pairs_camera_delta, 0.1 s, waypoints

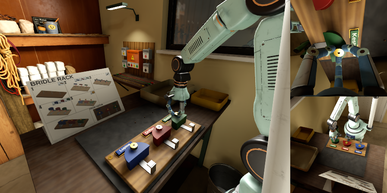R 164 88 684, 0 92 40, -15 -40 91, 21, tips 0 -18 145, 17 8 146, -17 10 146. Base. Camera 446, 0 -91 -41

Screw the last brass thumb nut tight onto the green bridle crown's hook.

position x=+0 y=-1 z=+1 rotation rx=+0.1 ry=+37.0 rz=+16.4 grip=-14 thumb thumb_x=+0 thumb_y=+4 thumb_z=-2 index index_x=-13 index_y=-1 index_z=-5 middle middle_x=+10 middle_y=-6 middle_z=-5
